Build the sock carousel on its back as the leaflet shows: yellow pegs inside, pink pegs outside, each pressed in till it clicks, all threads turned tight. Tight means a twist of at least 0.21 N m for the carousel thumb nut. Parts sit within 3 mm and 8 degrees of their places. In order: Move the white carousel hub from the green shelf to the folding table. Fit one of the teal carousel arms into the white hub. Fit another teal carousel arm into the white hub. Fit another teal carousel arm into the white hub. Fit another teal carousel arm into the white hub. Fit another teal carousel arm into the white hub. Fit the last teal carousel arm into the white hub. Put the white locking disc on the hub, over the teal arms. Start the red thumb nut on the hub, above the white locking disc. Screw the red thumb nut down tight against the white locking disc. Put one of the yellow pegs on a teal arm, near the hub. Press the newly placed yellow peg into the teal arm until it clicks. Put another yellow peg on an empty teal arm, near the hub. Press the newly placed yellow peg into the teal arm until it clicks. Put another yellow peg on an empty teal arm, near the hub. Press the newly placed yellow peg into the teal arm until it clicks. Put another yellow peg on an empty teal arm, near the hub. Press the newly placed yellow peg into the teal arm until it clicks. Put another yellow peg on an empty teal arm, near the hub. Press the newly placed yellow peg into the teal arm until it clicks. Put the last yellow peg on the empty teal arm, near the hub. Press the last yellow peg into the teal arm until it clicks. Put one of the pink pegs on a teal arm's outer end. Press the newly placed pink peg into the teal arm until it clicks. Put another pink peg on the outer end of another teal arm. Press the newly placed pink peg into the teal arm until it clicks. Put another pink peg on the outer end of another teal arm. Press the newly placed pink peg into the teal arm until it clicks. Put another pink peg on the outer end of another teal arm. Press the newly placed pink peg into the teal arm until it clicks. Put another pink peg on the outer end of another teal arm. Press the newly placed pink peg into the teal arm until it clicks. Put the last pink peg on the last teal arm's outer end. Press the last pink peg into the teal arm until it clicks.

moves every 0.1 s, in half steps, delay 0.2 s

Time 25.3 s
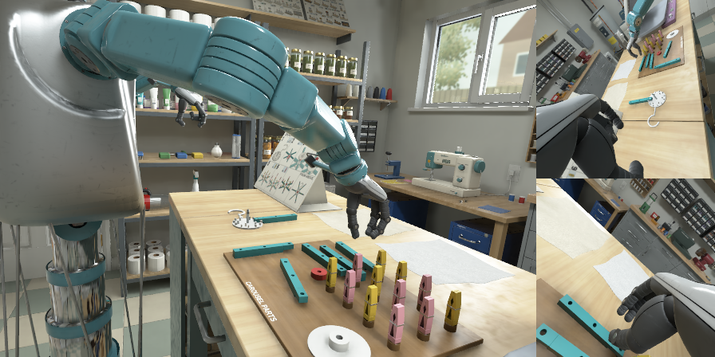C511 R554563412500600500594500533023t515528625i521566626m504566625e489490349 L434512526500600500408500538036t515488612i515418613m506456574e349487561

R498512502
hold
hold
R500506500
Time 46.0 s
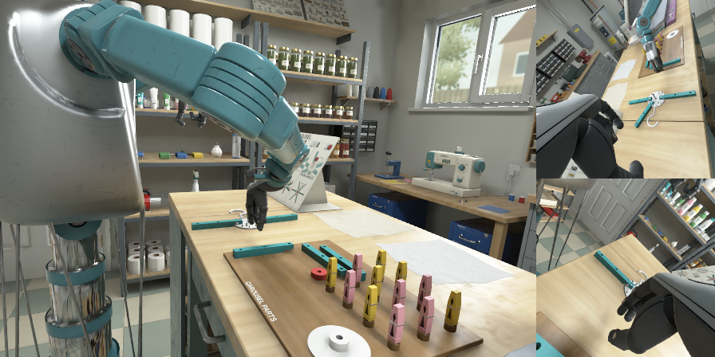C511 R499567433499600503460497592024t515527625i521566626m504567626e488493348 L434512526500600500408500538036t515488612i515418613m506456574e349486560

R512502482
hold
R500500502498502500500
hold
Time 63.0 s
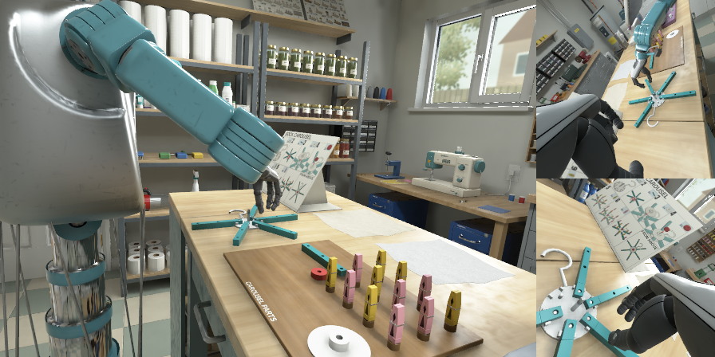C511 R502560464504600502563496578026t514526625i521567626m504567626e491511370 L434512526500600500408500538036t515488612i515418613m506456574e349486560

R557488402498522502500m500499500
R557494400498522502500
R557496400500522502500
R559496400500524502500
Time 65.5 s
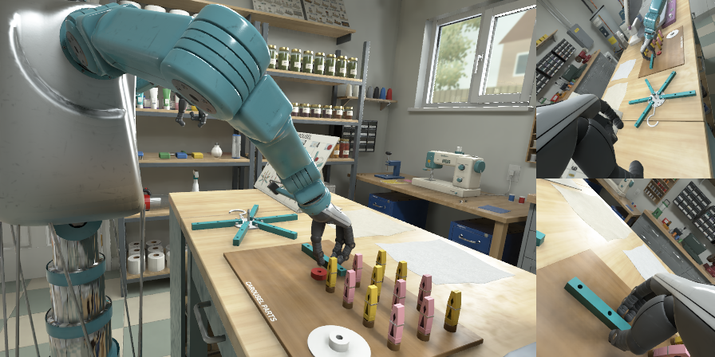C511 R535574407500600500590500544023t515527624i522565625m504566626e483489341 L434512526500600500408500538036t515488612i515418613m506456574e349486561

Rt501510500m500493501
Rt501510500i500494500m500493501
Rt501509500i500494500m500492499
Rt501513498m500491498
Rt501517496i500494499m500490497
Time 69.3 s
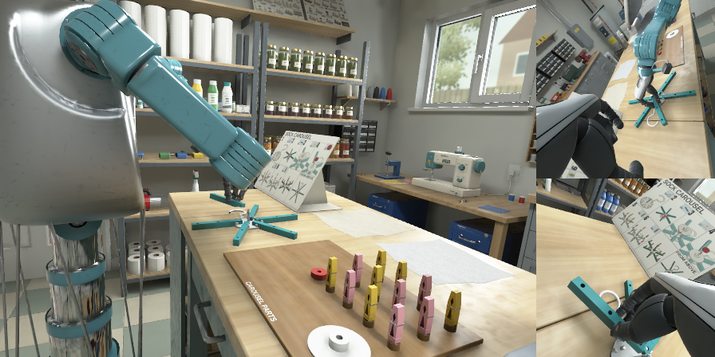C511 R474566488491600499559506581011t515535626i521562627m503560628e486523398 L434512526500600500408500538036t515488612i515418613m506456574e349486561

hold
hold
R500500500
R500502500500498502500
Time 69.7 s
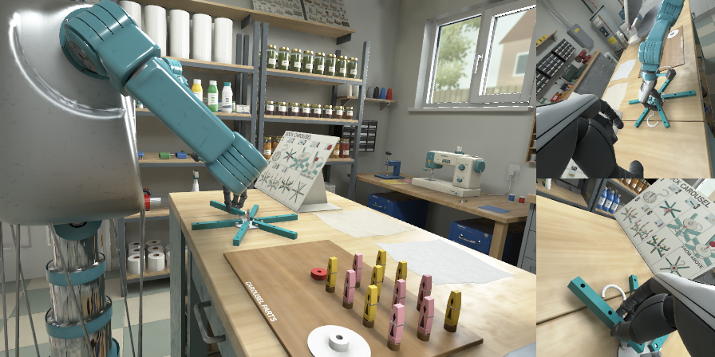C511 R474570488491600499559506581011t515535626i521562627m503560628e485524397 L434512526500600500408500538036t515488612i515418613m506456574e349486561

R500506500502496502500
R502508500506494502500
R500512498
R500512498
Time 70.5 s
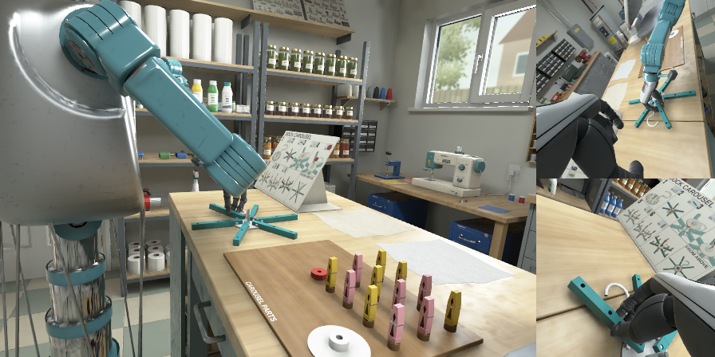C511 R474574488491600502556503583010t515535626i521562627m503560628e484525395 L434512526500600500408500538036t515488612i515418613m506456574e349486561

R494508496506500486500
R496508498506500488500
hold
hold
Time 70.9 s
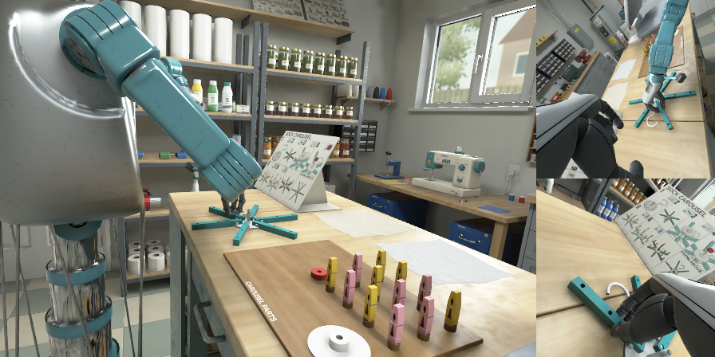C511 R474575488501600506556494583011t515536626i521562627m503560628e482527394 L434512526500600500408500538036t515488612i515418613m506456574e349486561

hold
Rt498502499i500496499m500495498
R500502500500498500500t501500500i500499500m500499500
Rt500499500i500501500m500501500
Ri500503500m500502500
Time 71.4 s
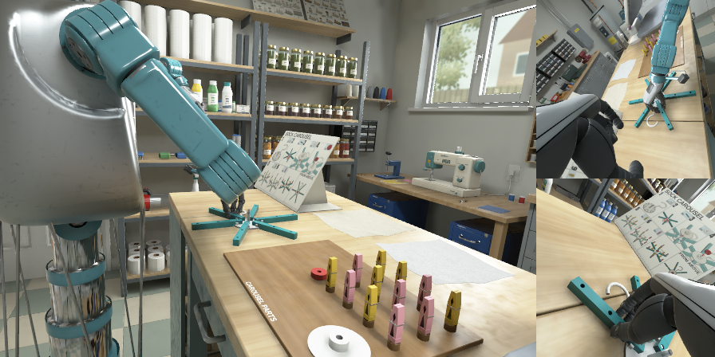C511 R474576488502600507555493583012t515533626i521562627m503560628e482527394 L434512526500600500408500538036t515488612i515418613m506456574e349486561

R500502498500502500500t500499500i500503500m500503500
R500494498t500498500i500503500m500503500
R500458500t500493499i500505499m501506498e514486506
R502424496t500491498i500507498m501508497e526474506
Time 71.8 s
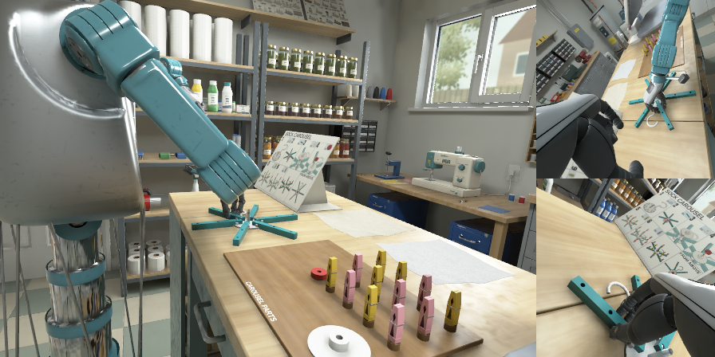C511 R474575487502600507556493583017t515532626i521565627m503563628e482527393 L434512526500600500408500538036t515488612i515418613m506456574e349486561

R510414476500496500500t500489498i500508498m501509497e532464484
R520426448498492500500t500493499i500505499e534458452
R531454414498488500500m500502500e531452410
R541482390498484500500e521442376
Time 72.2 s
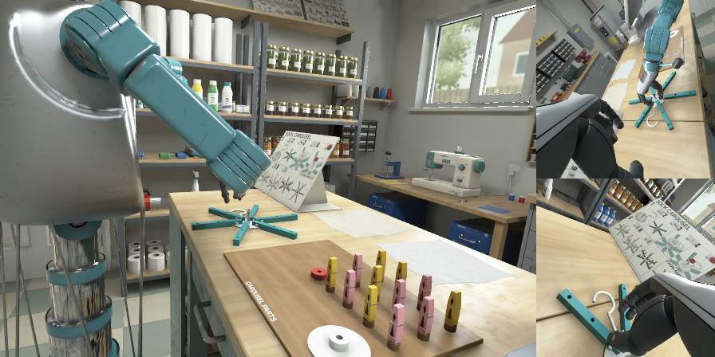C511 R476559482502600507553493584036t515522624i521573625m504572625e488520389 L434512526500600500408500538036t515488612i515418613m506456574e349486561

R545496380498482502500e507428360
R543498380498482502500e495412362
R543498380498482500500i500499500
R543498380496482500500
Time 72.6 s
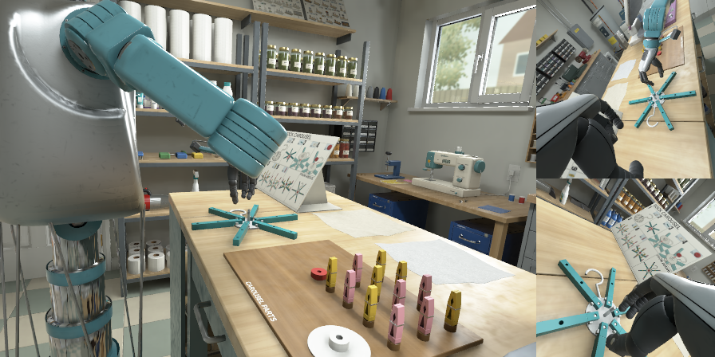C511 R485556457501600506542494590037t515521624i521573625m504572626e490505361 L434512526500600500408500538036t515488612i515418613m506456574e349486560

R543498378496482502500
R543500380498482502500
R541500390498484500500
R539498400498484500500
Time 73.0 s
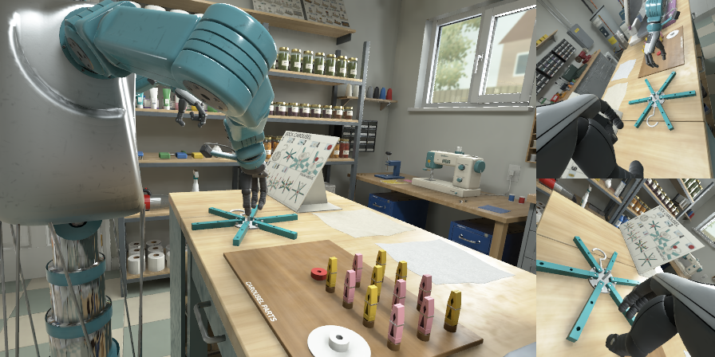C511 R494556431500600504530496595036t515521624i521572625m504572626e483482339 L434512526500600500408500538036t515488612i515418613m506456574e349486560

R535498408498486500500
R533498414498488500500
R531498418498488500500e470472480
R533498410498486500500e464488476
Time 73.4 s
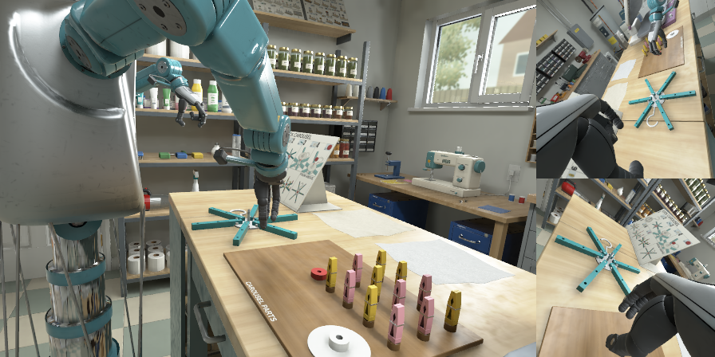C511 R502555410500600503520497598036t515521624i521572625m504572626e475468331 L434512526500600500408500538036t515488612i515418613m506456574e349486561

R537498396498482500500e464494476
R539498384498482500500e468498480
R541498382500482500500
R543498380498480500500
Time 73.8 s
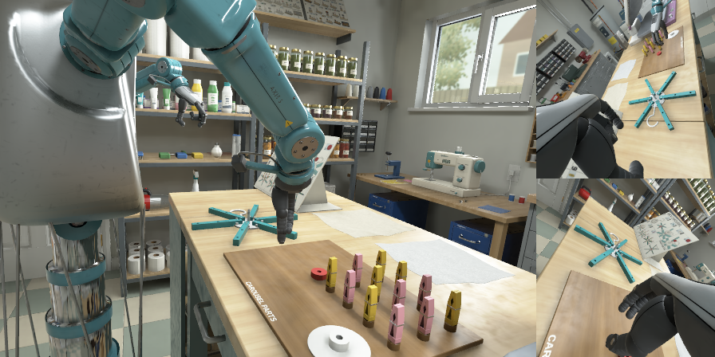C511 R510555388500600502509498600036t515521624i521572625m504572626e467466326 L434512526500600500408500538036t515488612i515418613m506456574e349486560

R545498380498480500500
R543500382498482500500
R541504386496482498500
R535516404496484498500
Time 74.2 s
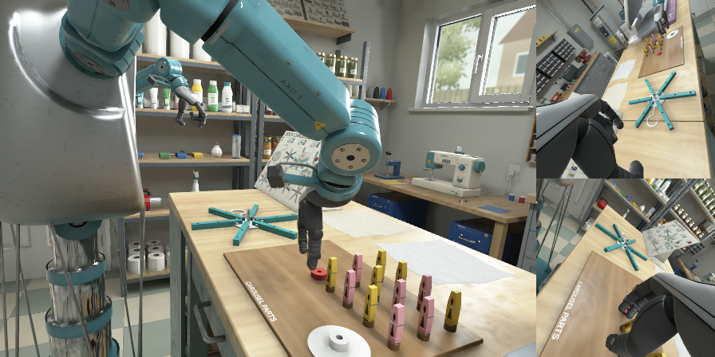C511 R520554362500600502495498600036t515521624i521572625m504572626e467468326 L434512526500600500408500538036t515488612i515418613m506456574e349486560

R525538432496488500500
R516556462
R506564484
R500550496
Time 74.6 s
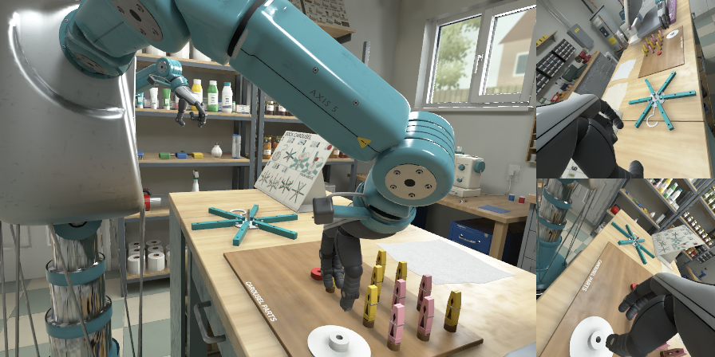C511 R526561347500600501487499599036t515521624i521572625m504572626e475475331 L434512526500600500408500538036t515488612i515418613m506456574e349486561

R498526500
hold
R500500500
hold
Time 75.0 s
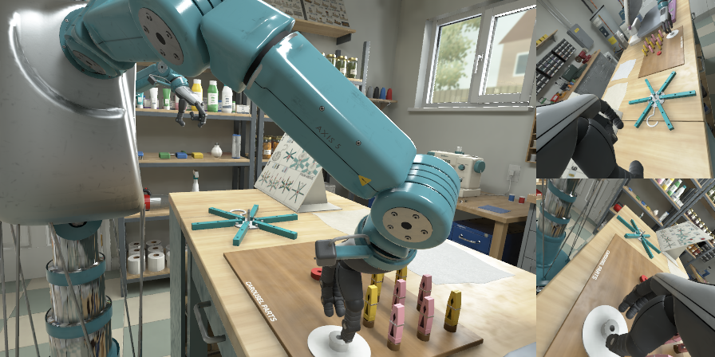C511 R526568346500600500486500599036t515521624i521572625m504572626e478478334 L434512526500600500408500538036t515488612i515418613m506456574e349486560

R500504500
R500512500
R500516500
R500518502
R500520502
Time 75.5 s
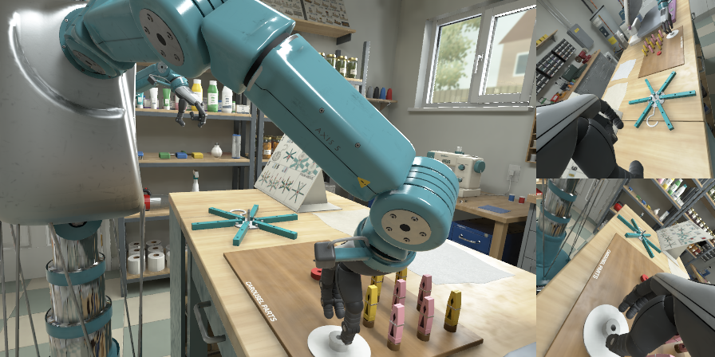C511 R526569346500600500487500599036t515521624i521572625m504572626e479479335 L434512526500600500408500538036t515488612i515418613m506456574e349486560

R500520500
R498516498
R498510498
R500502500
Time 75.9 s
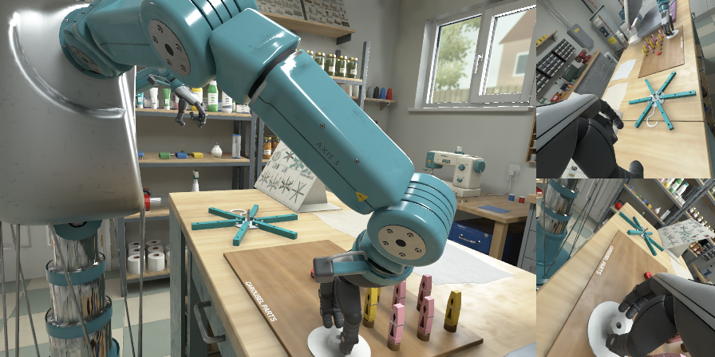C511 R526573346500600499486501599036t515521624i521572625m504572626e480482336 L434512526500600500408500538036t515488612i515418613m506456574e349486560

hold
hold
Rt500509500i501496500m500495501
Rt500508501i501496501
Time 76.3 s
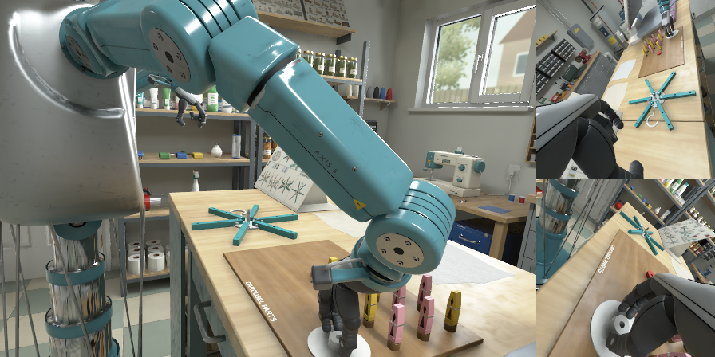C511 R526574346500600500487500599036t515521624i521572625m504572626e480482336 L434512526500600500408500538036t515488612i515418613m506456574e349486560

Rt500508501i500496501
Rt501509500i500496501m500495501
Rt501509499i500496500m500494500
Rt502514497i500495500
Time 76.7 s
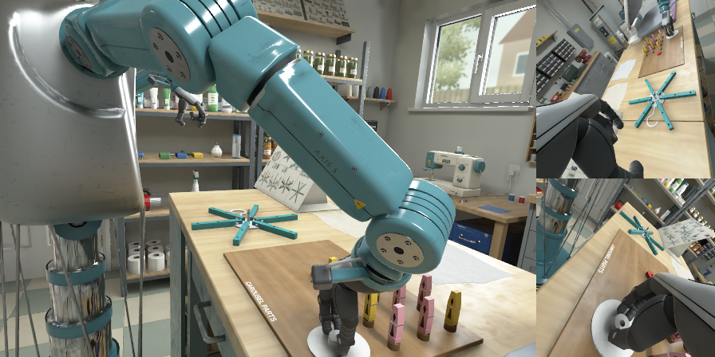C511 R526574346500600500487500599023t516529625i522567626m504568627e480482336 L434512526500600500408500538036t515488612i515418613m506456574e349486560

Rt501515497m500493499
Ri499496500
Rt499515496
Rt498515496i498494499
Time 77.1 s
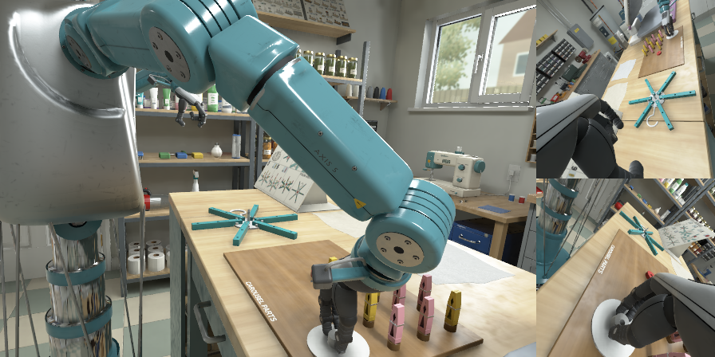C511 R526574346500600500487500599020t517532626i522567627m503567628e480482336 L434512526500600500408500538036t515488612i515418613m506456574e349486560

Rt497515496
hold
R500500500
R500492500
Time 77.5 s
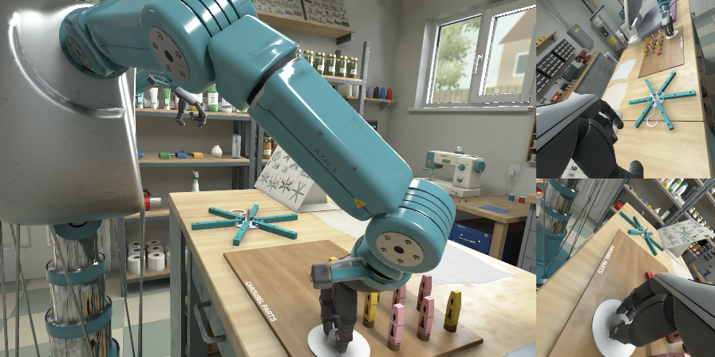C511 R526574346500600500487500599019t515532626i521566627m503567629e480482336 L434512526500600500408500538036t515488612i515418613m506456574e349486560

R500480500
R500456500
R500436500
R500426500
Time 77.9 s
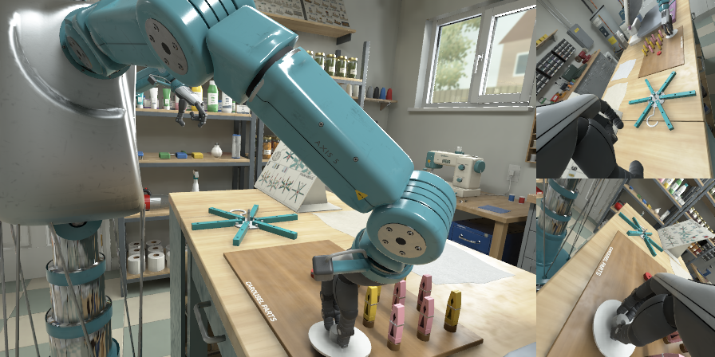C511 R526569346500600500487500599019t514533626i521567628m503568629e479478334 L434512526500600500408500538036t515488612i515418613m506456574e349486560

R498428506
R490442536
R481460570
R473480596
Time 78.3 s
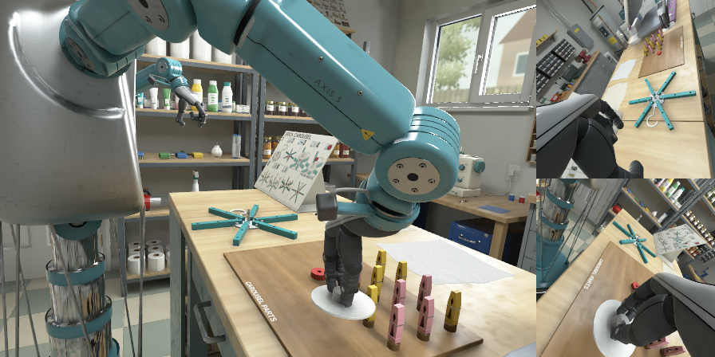C511 R525554349500600499487501599019t514533626i521567628m503568629e473468330 L434512526500600500408500538036t515488612i515418613m506456574e349486560

R469496608
R467504614
R467504614
R467504614
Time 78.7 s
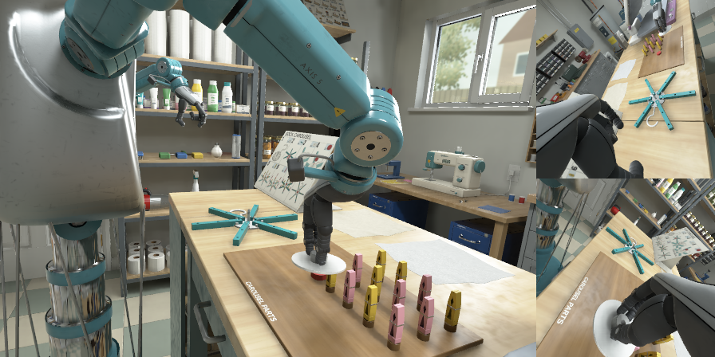C511 R518552372500600499487501599019t514533626i521567628m503568629e471463329 L434512526500600500408500538036t515488612i515418613m506456574e349486561

R467504614
R469504614
R467506614
R467506614
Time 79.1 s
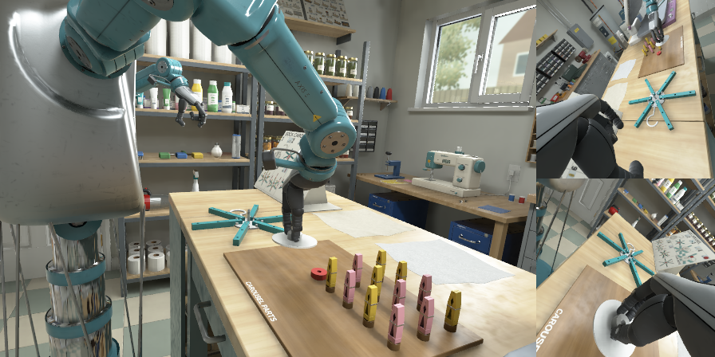C511 R511553396500600499486501599019t514533626i521567628m503568629e475467331 L434512526500600500408500538036t515488612i515418613m506456574e349486560

R467504614
R469504614
R469504614500502500500
R469504612
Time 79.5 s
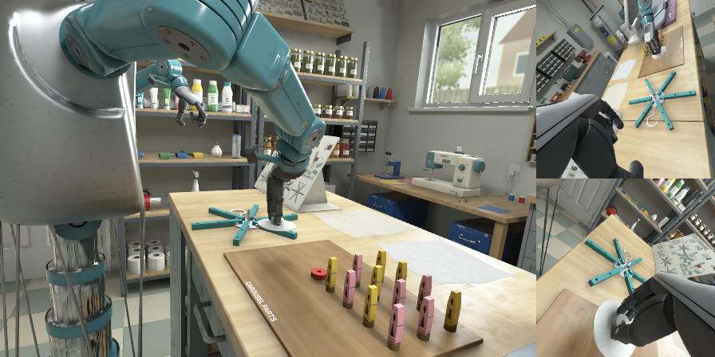C511 R504555421500600499486501599019t514533626i521567628m503568629e482480338 L434512526500600500408500538036t515488612i515418613m506456574e349486560

R467504612
R467504614
R469506614e533562592
R469506612
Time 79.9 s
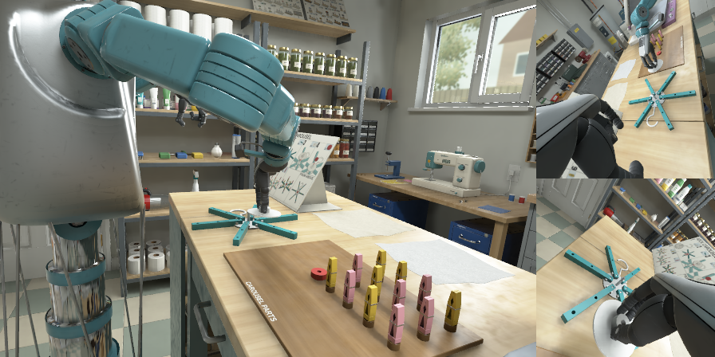C511 R496556446500600499487501599019t514533626i521567628m503568629e490497353 L434512526500600500408500538036t515488612i515418613m506456574e349486560

R469506612
R469516604
R473524590
R484526554
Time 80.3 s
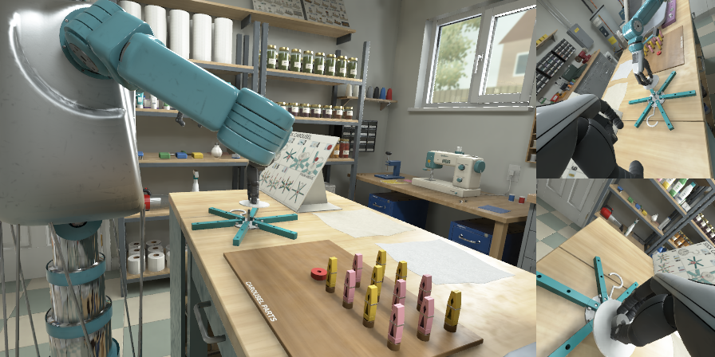C511 R490558470500600499487501599019t514533626i521567628m503568629e494508375 L434512526500600500408500538036t515488612i515418613m506456574e349486561

R494522516
R500512498
R500504498
hold
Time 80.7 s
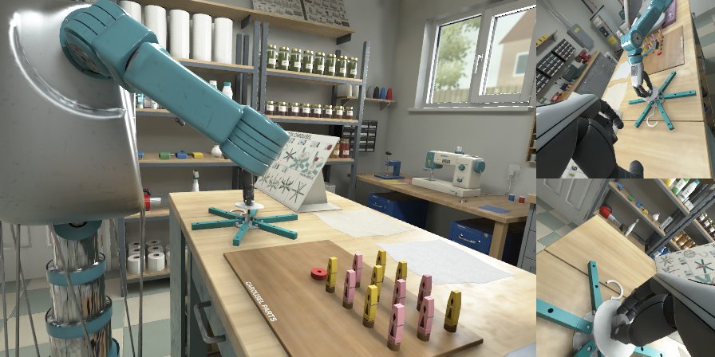C511 R488562477500600499487501599019t514533626i521567628m503568629e493512382 L434512526500600500408500538036t515488612i515418613m506456574e349486561

hold
R498504498494500496500
R496508496488500492500
R498510498
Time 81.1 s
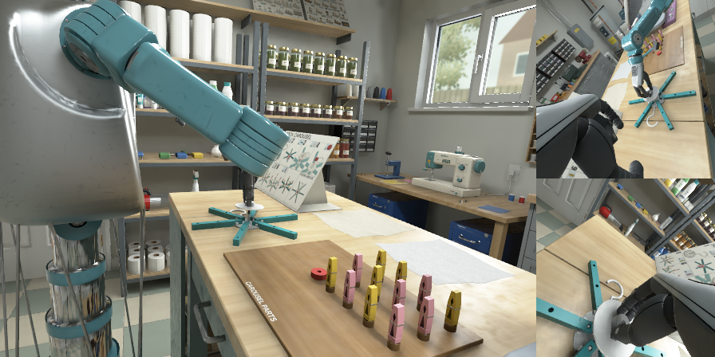C511 R487563476501600497487503599019t514533626i521567628m503568629e493512382 L434512526500600500408500538036t515488612i515418613m506456574e349486561

R500514498
R500520498
R500524500
R500526500
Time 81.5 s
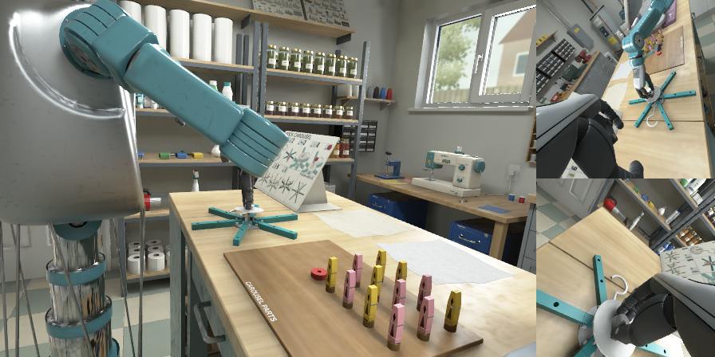C511 R487565476504600494487507599019t514533626i521567628m503568629e493513384 L434512526500600500408500538036t515488612i515418613m506456574e349486560

R500526500
R500520500
R500512500
R500508500
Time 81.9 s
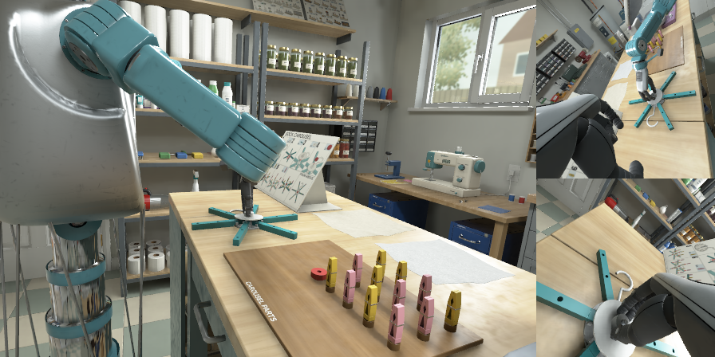C511 R487571476504600494487506599019t514533626i521566628m503568629e491515384 L434512526500600500408500538036t515488612i515418613m506456574e349486561

hold
R500506498
Rt498505498
Rt498504498
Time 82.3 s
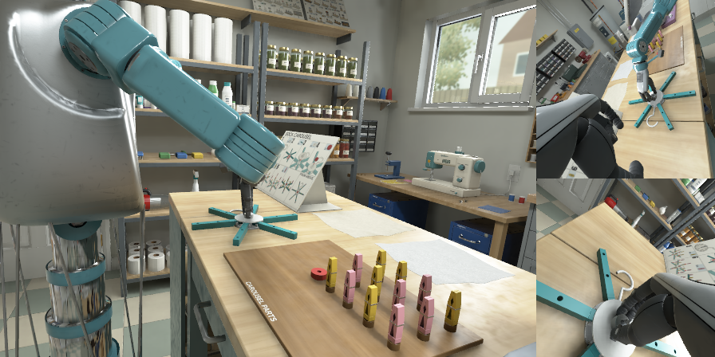C511 R487571476504600495487506599020t514532626i521566627m503568629e491515384 L434512526500600500408500538036t515488612i515418613m506456574e349486560

Rt498504498
Rt498501499i500503500m501497499
Rt499488501i501519502m501509501
Rt501471500i502533500m500526501
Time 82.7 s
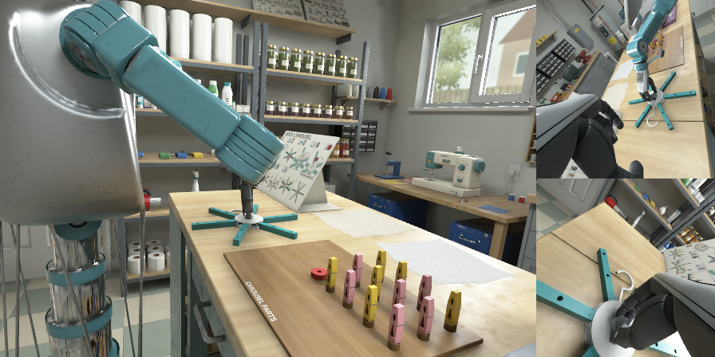C511 R487572476504600495487506599021t513528626i521564627m503565628e491515384 L434512526500600500408500538036t515488612i515418613m506456574e349486560

Rt503463497i503533498m501532499
Rt503470496i503528495m501531497
Rm502524497
Rm503517497
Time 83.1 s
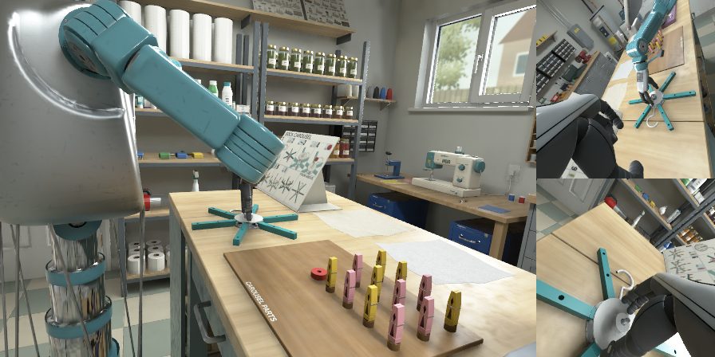C511 R487571476504600495487506599087t515494625i523599626m504593627e491515384 L434512526500600500408500538036t515488612i515418613m506456574e349486560

Rm502506499
Rm501501500
R500492500t500502501i500493501m500496500
R500460500t500508501i500487501m500490500
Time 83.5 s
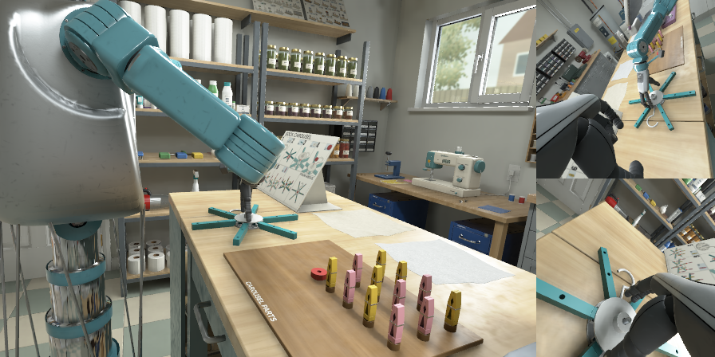C511 R487572476504600494487506599096t515488623i524606624m507608625e491515384 L434512526500600500408500538036t515488612i515418613m506456574e349486561

R504430492500498500500t500511501i500485501m500488500
R518428464500488500500t500513501i500487500m500488500
R535444430500480502500t500510501i500487500m500488500
R547468406502474502500i500487500m500488500
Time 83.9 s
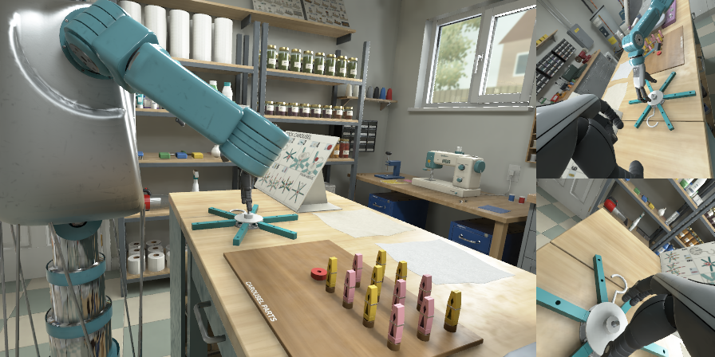C511 R489560473504600494484506598080t515498625i524590625m507595625e494510380 L434512526500600500408500538036t515488612i515418613m506456574e349486560

R551488394502470502500t500503498i500494500m500488500
R553496390502470502500t500507499i500495500m500488500
R555496392502470502500t500509499i500497500m500495500
R555498390500470504500t500511500m500495500
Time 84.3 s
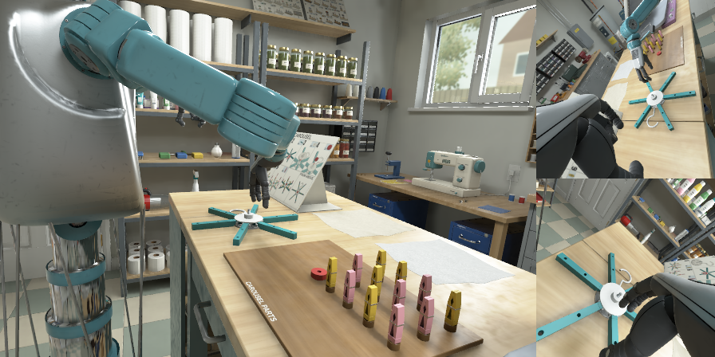C511 R499556451504600497464504593059t515506625i524579625m507581625e493500362 L434512526500600500408500538036t515488612i515418613m506456574e349486560

R555498390500470504500t500502500i500498500m500498500
R555498390500470502500t500507500i499495500m500494499
R555496390500468502500t500503500i499500500m500499500
R555496392500468502500t500506500i500498500m500498500
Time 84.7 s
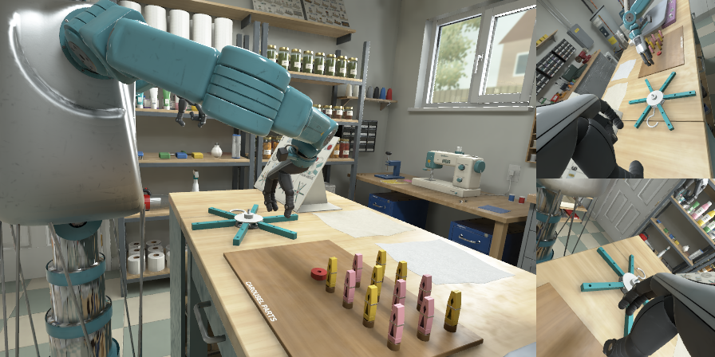C511 R511555427502600499444502583046t515514624i524575625m507576625e490493351 L434512526500600500408500538036t515488612i515418613m506456574e349486561

R555498392500470502500t500501500i500502500m500502500
R551504396498472502500e504490502
R545514406498474502500i500502500
R532534436498480500500
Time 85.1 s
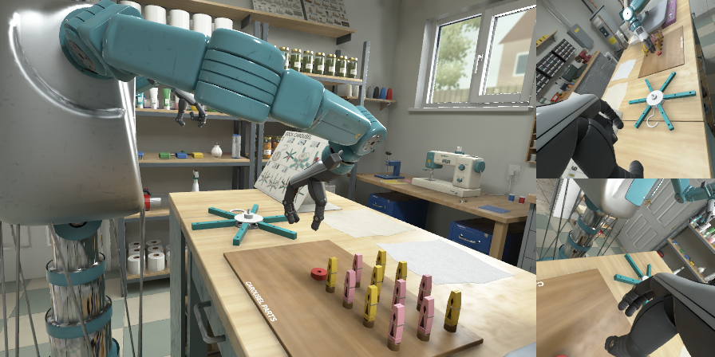C511 R523554404501600500427500568042t515518624i523575625m507575625e489490349 L434512526500600500408500538036t515488612i515418613m506456574e349486560

R518554464498490500500
R508562486496496500500
R502558496
R500536500
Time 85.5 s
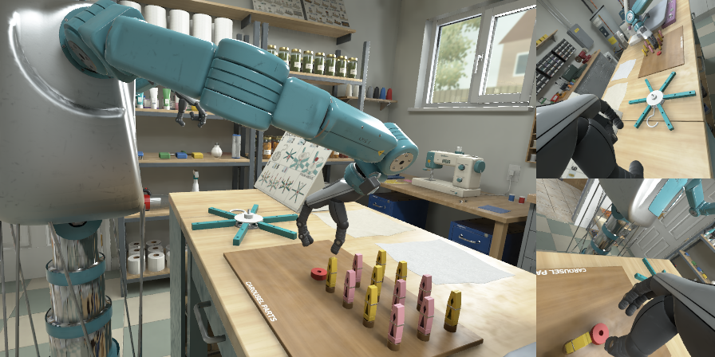C511 R528564395500600500421500561043t515517624i524576625m507576625e491494353 L434512526500600500408500538036t515488612i515418613m506456574e349486560

hold
hold
hold
R500508500
R500518500
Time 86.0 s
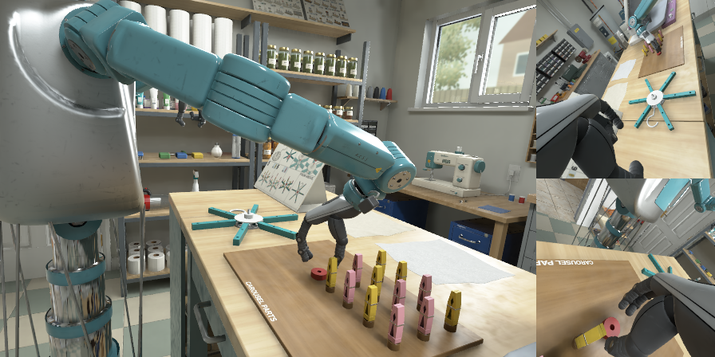C511 R528568395500600499421501561043t515517624i524576625m507576625e491497355 L434512526500600500408500538036t515488612i515418613m506456574e349486560

R498528500
R500534500
R500524500
hold
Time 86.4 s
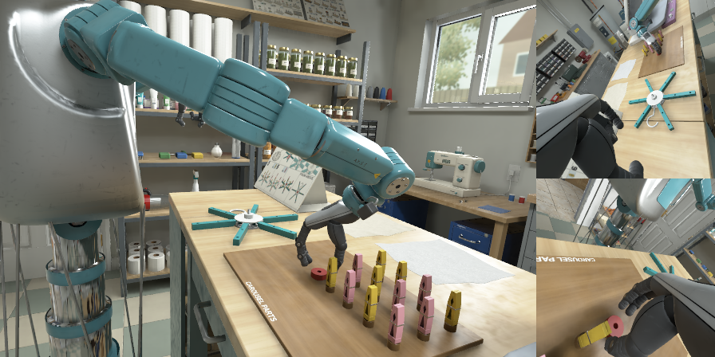C511 R527573395500600499421500561043t515517624i524576625m507576625e491499357 L434512526500600500408500538036t515488612i515418613m506456574e349486560

hold
hold
Rt501510501i498496501m497495502
hold
Rt501510500i499496501
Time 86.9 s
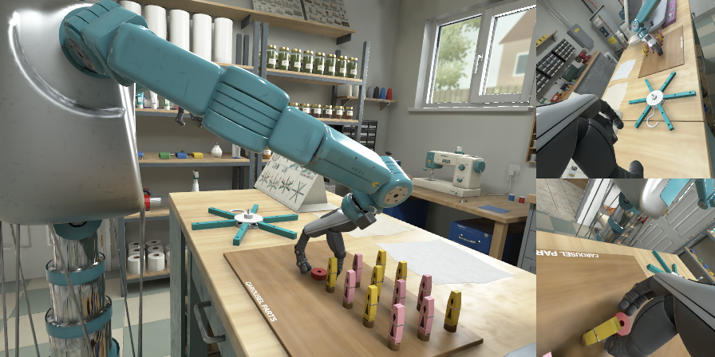C511 R527575395500600499421501561043t515518624i524576625m507576625e491500357 L434512526500600500408500538036t515488612i515418613m506456574e349486560

Rt501507499i499494500m500493499
Ri500493499m500493499
Rt500504500i499493499m500493499
Rt500508499i499493499m500493499
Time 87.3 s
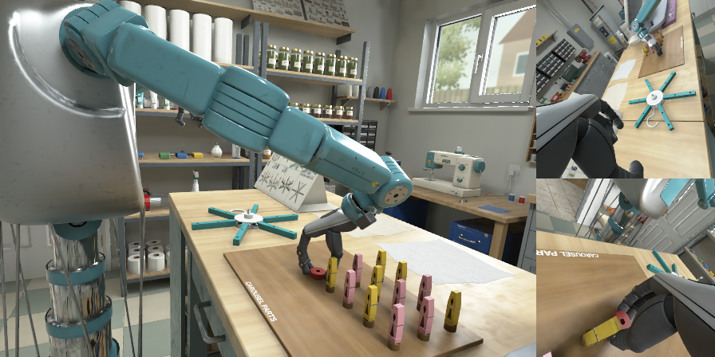C511 R527575395500600499421501561027t516528625i522570626m504570626e491500357 L434512526500600500408500538036t515488612i515418613m506456574e349486560

Rt500512497i499494499m500492498
Rt500513498i500493499
Rt500514497
Rt499515497
